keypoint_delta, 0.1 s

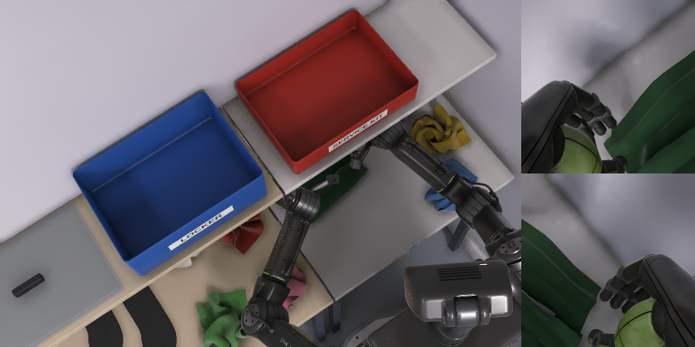R 61 1873 821, 0 100 0, -78 0 63, 33, tips 15 23 124, 21 71 125, 4 71 125, -13 71 122, -27 73 109. L -104 1879 684, 0 100 -1, 56 -1 -83, 32, tips 15 -23 124, 21 -70 125, 4 -70 125, -13 -71 121, -28 -73 109. Base. Camera 1932, -9 92 37, 100 10 0

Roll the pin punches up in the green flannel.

R496497503504501498497501504t500500500i500500500m501500500r500501499l500500500 L498498502503500495499501503t500500500i500499500m500500500r500500500l500500500 B500500500
